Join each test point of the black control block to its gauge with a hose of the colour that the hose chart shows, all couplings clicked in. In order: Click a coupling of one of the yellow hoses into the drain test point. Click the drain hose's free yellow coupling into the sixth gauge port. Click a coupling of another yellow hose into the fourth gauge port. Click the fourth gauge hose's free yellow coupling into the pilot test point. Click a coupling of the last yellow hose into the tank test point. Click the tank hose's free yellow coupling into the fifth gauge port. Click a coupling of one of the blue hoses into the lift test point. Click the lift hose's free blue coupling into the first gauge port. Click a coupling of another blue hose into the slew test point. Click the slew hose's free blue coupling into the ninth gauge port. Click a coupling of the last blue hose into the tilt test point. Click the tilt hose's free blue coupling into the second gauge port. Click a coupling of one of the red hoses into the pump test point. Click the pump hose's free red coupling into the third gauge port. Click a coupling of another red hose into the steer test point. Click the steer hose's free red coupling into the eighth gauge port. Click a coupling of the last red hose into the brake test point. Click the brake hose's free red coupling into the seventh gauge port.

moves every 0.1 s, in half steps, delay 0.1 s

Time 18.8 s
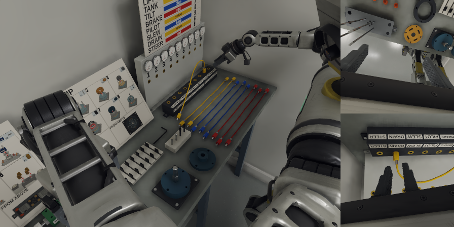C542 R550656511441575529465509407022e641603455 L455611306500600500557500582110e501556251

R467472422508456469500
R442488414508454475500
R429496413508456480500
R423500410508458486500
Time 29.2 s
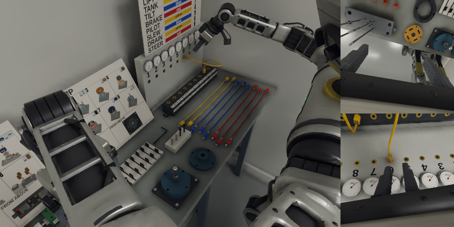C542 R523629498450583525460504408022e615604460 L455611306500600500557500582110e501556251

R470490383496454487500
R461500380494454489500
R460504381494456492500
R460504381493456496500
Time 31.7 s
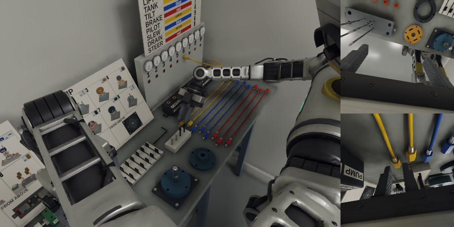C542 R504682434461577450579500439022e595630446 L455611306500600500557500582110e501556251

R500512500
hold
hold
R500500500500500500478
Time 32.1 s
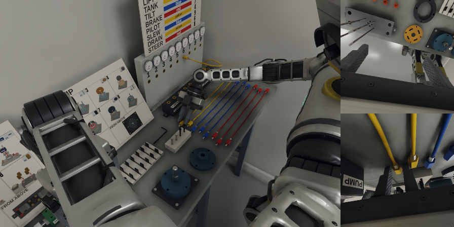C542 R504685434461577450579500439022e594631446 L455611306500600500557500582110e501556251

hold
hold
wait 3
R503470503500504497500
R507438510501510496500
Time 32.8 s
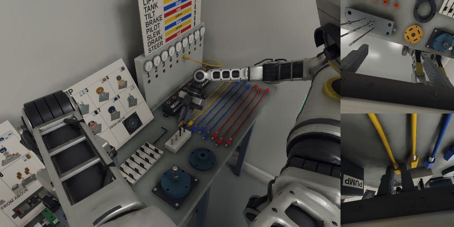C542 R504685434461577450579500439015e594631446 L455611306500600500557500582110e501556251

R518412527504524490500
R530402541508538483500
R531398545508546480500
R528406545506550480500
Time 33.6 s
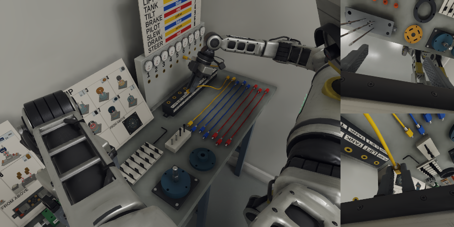C542 R513649449460589480533494406015e606613457 L455611306500600500557500582110e501556251

R506460545508552483500
R506462548508554489500
R506460551511554500500e501472507
R506458557513552510500
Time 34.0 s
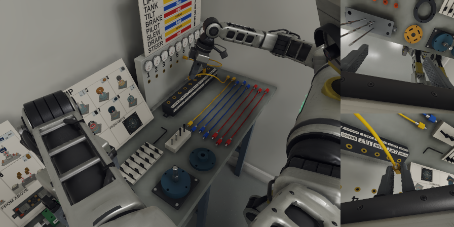C542 R515640459467595500494498400015e602608458 L455611306500600500557500582110e501556251

R506454562514546523500
R500462565516540532500
R482498569513538535500
R461538571510534530500
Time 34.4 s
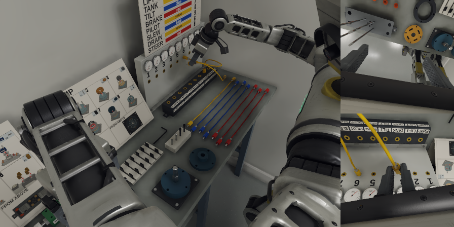C542 R515631472458587523459504409015e608604459 L455611306500600500557500582110e501556251

R447568562507526521500
R444580548504520513500
R452566534501512507500
R463542526
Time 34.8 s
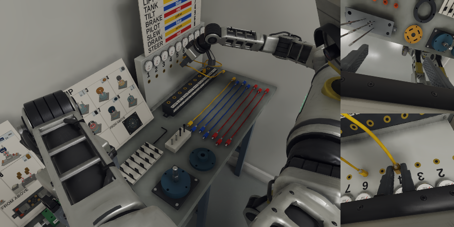C542 R506643486450578537441501420015e604611457 L455611306500600500557500582110e501556251

R480520514501500501500
R493506504
hold
hold
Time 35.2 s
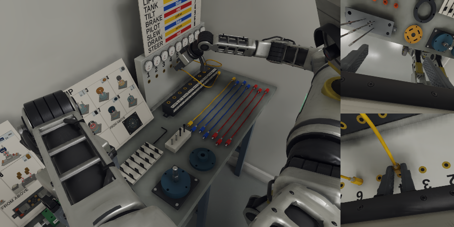C542 R501648490449577539439500421015e599614456 L455611306500600500557500582110e501556251

hold
R493500501499502499500
R487500507
R484500510
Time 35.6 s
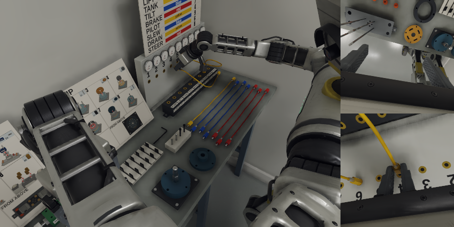C542 R500648490450577539438500421015e598614455 L455611306500600500557500582110e501556251

R486500511
R487498510501500501500
R486496511503500503500
R483494514503500506500
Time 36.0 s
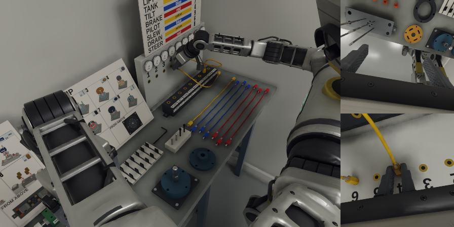C542 R497648492450578539438500421015e594613455 L455611306500600500557500582110e501556251

R480492517
R476490521504502507500
R473490524
R477490520507500507500
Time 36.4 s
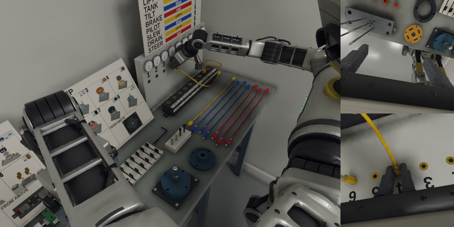C542 R496648493451578538438500422015e592613454 L456610306500600500557500582110e501556251

R479490518
R484494513506500508500
R493496507503500506500
R499498501
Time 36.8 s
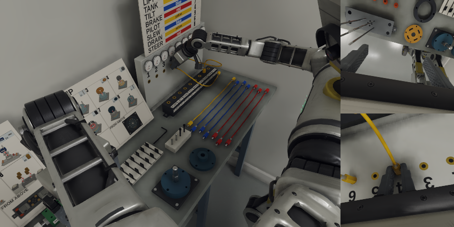C542 R496648493451578538438500421015e592613454 L455610306500600500557500582110e501556251

R501500499501500501500
R500500497
hold
hold
R501498496500500500511
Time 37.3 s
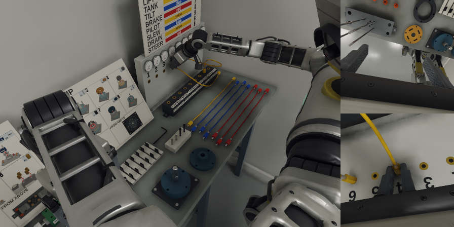C542 R496648493451578539438500421015e592613454 L455611306500600500557500582110e501556251

R506492494
R517474489
R528456480497500497500e526478514
R542434469494500492500
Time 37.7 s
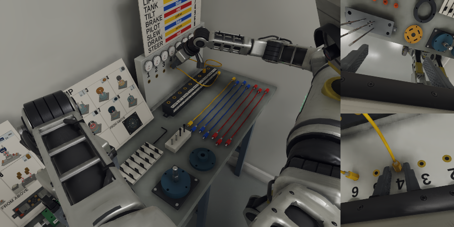C542 R498644491451578539438500421026e594613455 L455611306500600500557500582110e501556251

R561420464493496484500
R582428474498486473500
R599444491504474465500
R609468509508464460500
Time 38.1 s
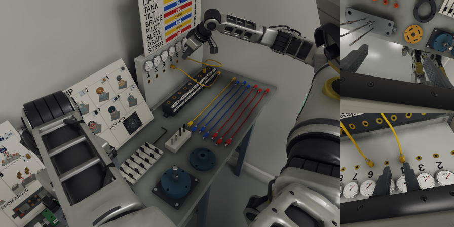C542 R513629485460585534444508417026e602605459 L455611306500600500557500582110e501556251

R610488522513458459500
R608500531515454459500
R608502533514452460500
R606502532513452462500
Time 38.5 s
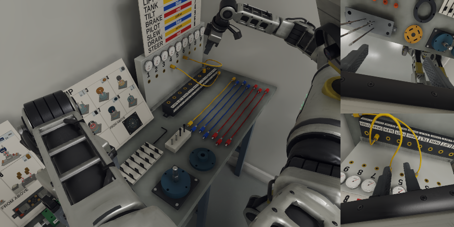C542 R536627490476591533479528407026e615599461 L455611306500600500557500582110e501556251

R606502532511452460500
R606504532508452460500
R605504531507452462500
R606504532507452462500
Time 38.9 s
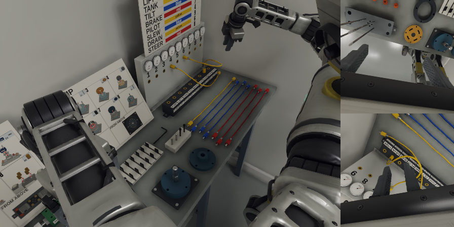C542 R560627497491594534522535409026e630596459 L455611306500600500557500582110e501556251

R606508532505452460500
R602524531503452460500
R596546531504456462500
R579574525506464469500
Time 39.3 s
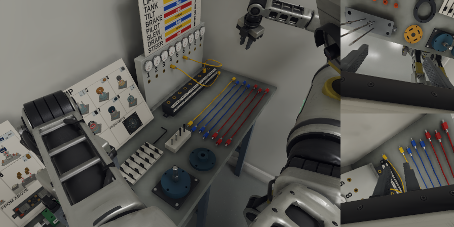C542 R582631503505593537561526425026e643592455 L455611306500600500557500582110e501556251

R557596517507474476500
R531610508510486484500
R510616504511494491500
R490612510510498496500
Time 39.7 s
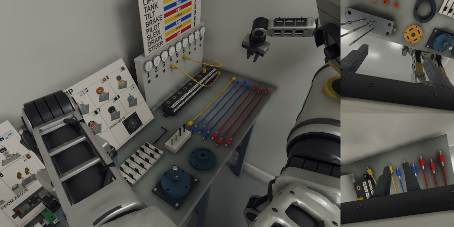C542 R593652507514589544576519438026e650592452 L455611306500600500557500582110e501556251

R475598520508500497500
R453564536e436536524 L500500500
R437532547e427534523
R427510554
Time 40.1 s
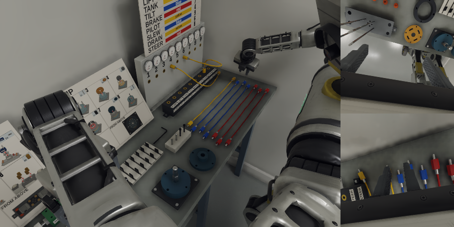C542 R586670513515586548577520439026e641599455 L455611306500600500557500582110e501556251

R428510553
R428504555
R428504555
R431504553
